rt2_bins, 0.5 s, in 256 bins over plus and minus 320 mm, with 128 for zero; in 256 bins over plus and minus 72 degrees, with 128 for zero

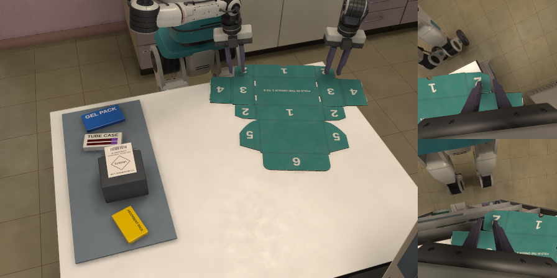R 308 38 17, 5 13 -99, 36 92 14, 32. L 434 362 14, -4 -7 -100, 36 93 -8, 32. Base. Camera 1501 -499 1030, -64 23 -73, 34 94 0

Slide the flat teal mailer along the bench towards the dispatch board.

0 130 129 126 127 129 129 191 125 122 128 128 128 129 191 128 128 128
